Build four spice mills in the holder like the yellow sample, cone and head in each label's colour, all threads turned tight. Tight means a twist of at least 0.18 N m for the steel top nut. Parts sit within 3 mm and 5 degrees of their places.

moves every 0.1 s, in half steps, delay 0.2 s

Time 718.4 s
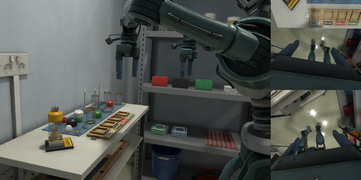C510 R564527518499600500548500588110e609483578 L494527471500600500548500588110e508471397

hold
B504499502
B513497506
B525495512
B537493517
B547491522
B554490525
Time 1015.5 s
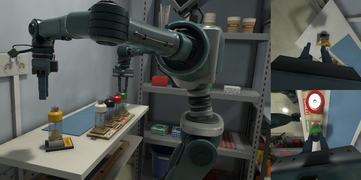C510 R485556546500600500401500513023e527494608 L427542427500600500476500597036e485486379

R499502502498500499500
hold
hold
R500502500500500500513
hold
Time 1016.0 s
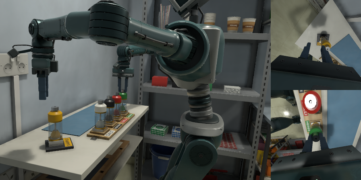C510 R485555546500600500401500516023e527494608 L427542427500600500476500597036e485486379

hold
hold
R500498500500494500500
R500498500500470500500e500492500
R500500500499442502500
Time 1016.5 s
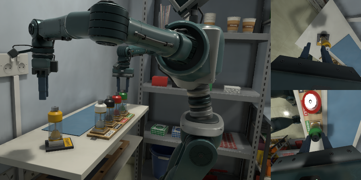C510 R485556546500600500401500516036e527494608 L427542427500600500476500597036e485486379

R500500500497416500500
R500500500498398499500
R500500500500392500500e497496498
R500500500499392502500
R500500500499392502500
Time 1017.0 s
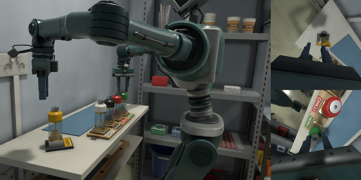C510 R485556546501600500415500448036e527494608 L427542427500600500476500597036e485486379

R500500500499390502500
R500500500500390500500e497496498
R500500500500390500500
R500500500497390500500
R500500500497390500500
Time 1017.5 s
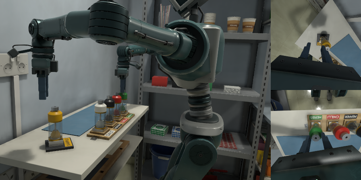C510 R485555546500600500502500400036e527493608 L427542427500600500476500597036e485485379

R500500500500392500500
R500500500500392500500e498494499
R500500500499390502500
R500500500499390502500
R500498500498390499500
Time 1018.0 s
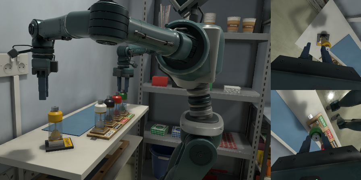C510 R485556546500600500588500452036e527493608 L427542427500600500476500597036e485485379

R500500500498392499500e500496500
R500500500499392502500
R500500500499390502500
R500500500500390500500
R500500500500394500500e498496499
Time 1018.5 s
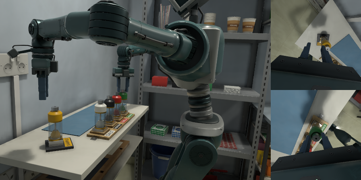C510 R485555546499600500586500552036e527493608 L427542427500600500476500597036e485486379

R498500499498408499500
R500500500498426499500
R500500500500458500500
hold
R500500500
